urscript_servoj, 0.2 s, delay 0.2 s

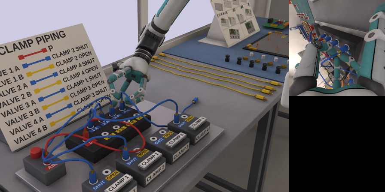R joints 1 63 80 58 66 107, 634 190 87, -14 78 -61, -86 -40 -32, 18, tips 0 -17 133, 111 -36 131, 10 14 132, -10 14 132, -113 -37 129. Torso joints 802. Base. Camera -2 843 558, 57 -69 -45, -77 -64 -1
servoj([0.0091, 1.1022, 1.3947, 1.0134, 1.1536, 1.8598])
rq_move(226)
set_thumb([0.000, -0.017, 0.133])
set_index([0.111, -0.036, 0.131])
set_middle([0.010, 0.014, 0.132])
set_ring([-0.010, 0.014, 0.132])
set_little([-0.113, -0.037, 0.129])
set_torso([0.802])
set_base([0.000, 0.000, 0.0000])

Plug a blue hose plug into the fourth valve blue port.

servoj([-0.0264, 1.0699, 1.3424, 0.8442, 1.1656, 1.9879])
rq_move(225)
set_index([0.113, -0.036, 0.128])
set_middle([0.010, 0.014, 0.133])
set_ring([-0.010, 0.014, 0.133])
set_little([-0.113, -0.036, 0.129])
set_base([0.000, 0.000, 0.0003])
